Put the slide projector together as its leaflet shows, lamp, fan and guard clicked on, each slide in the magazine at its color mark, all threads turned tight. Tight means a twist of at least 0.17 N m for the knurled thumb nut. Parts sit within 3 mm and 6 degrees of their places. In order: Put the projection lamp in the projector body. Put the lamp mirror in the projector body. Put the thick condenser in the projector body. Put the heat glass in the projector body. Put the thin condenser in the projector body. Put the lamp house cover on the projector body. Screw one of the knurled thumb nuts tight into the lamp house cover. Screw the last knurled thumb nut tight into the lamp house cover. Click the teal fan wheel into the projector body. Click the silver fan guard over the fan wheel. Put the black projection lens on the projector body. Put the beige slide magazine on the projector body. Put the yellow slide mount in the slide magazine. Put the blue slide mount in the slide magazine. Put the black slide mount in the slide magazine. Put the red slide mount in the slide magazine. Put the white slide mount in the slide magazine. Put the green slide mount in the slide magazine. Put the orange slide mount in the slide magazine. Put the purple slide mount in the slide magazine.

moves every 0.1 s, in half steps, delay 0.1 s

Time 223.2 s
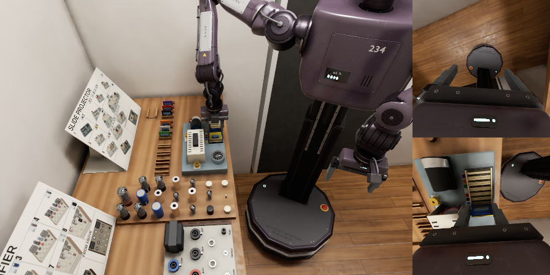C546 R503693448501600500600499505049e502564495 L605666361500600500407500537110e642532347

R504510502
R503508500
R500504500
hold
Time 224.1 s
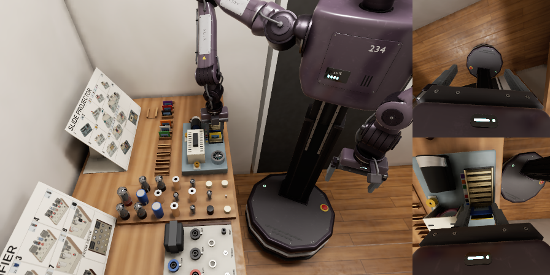C546 R503694448501600500600499506056e501565494 L605666361500600500407500537110e642532347

hold
hold
hold
hold
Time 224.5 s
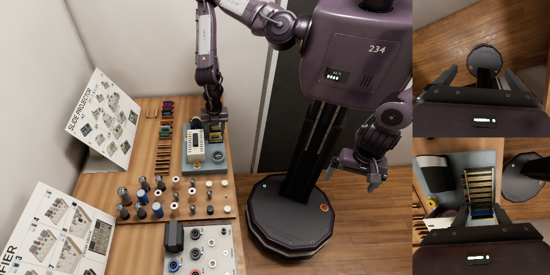C546 R503695448501600500600499506059e501565494 L605666361500600500407500537110e642532347

hold
R503484500
R501468502
R498452504
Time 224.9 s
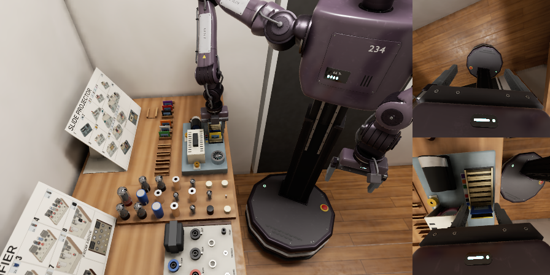C546 R503690448501600500600499506059e503563495 L605666361501600500407500537110e642532347

R493442511
R467454529
R442472549501500502505e534474519
R430490559
